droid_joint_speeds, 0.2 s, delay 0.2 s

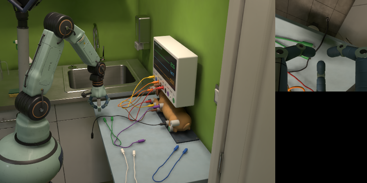R joints -35 15 126 -9 33 -40, 300 220 61, 0 -1 -100, 13 99 -1, 26, tips 0 -21 133, 18 11 133, -18 10 133. Torso joints 282. Camera 130 -1302 887, 23 88 -43, 97 -25 -1

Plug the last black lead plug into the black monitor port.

[-0.01, 0.07, 0.00, -0.02, -0.06, 0.02, 0.82, 0.000, 0.000, 0.000, 0.000, 0.000, 0.000, 0.000, 0.000, 0.000, 0.000]
